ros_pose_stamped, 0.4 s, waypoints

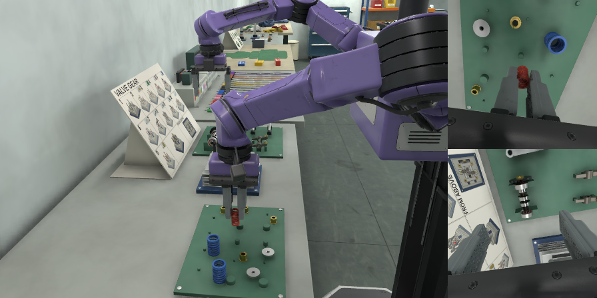R 554 -254 189, 0 0 -100, -100 3 0, 94. L 438 282 75, 0 1 -100, 100 -3 0, 16. Base. Camera 379 941 496, 11 -91 -39, -99 -11 -3
right_pose: {position: {x: 0.5543, y: -0.2541, z: 0.1890}, orientation: {x: -0.695, y: 0.719, z: 0.000, w: 0.000}}
right_gripper: {position: 0.0940}
left_pose: {position: {x: 0.4380, y: 0.2824, z: 0.0748}, orientation: {x: -0.718, y: -0.696, z: -0.003, w: 0.002}}
left_gripper: {position: 0.0163}
base: {forward: 0.0000, left: 0.0000, turn_left: 0.000}

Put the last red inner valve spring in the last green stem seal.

right_pose: {position: {x: 0.5548, y: -0.2549, z: 0.1887}, orientation: {x: -0.695, y: 0.719, z: 0.000, w: 0.001}}
left_pose: {position: {x: 0.4760, y: 0.1444, z: 0.1485}, orientation: {x: -0.718, y: -0.696, z: -0.002, w: 0.004}}
left_gripper: {position: 0.0125}
